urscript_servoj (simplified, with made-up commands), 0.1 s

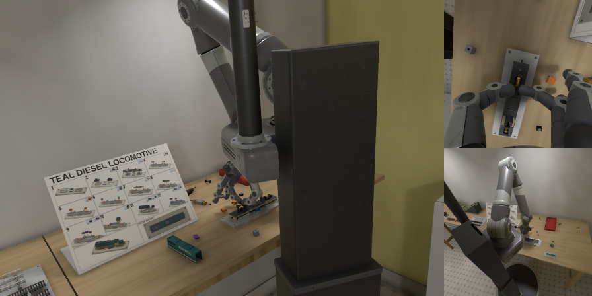R joints -35 51 -22 142 -65 -32 65, 313 93 55, -10 15 -98, 83 56 0, 5, tips 0 -18 158, 30 97 176, 0 11 160, -30 99 175. Torso joints 962. Base. Camera -765 371 596, 94 -20 -29, -23 -97 -9
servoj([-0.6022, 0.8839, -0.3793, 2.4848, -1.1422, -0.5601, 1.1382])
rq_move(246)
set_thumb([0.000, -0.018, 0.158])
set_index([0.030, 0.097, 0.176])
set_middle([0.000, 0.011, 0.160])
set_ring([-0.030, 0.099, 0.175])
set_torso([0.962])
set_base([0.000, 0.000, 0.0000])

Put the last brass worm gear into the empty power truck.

servoj([-0.5999, 0.8895, -0.3746, 2.4764, -1.1563, -0.5533, 1.1513])
rq_move(255)
set_thumb([0.000, -0.012, 0.155])
set_middle([0.000, 0.003, 0.156])
set_base([0.000, 0.000, -0.0004])
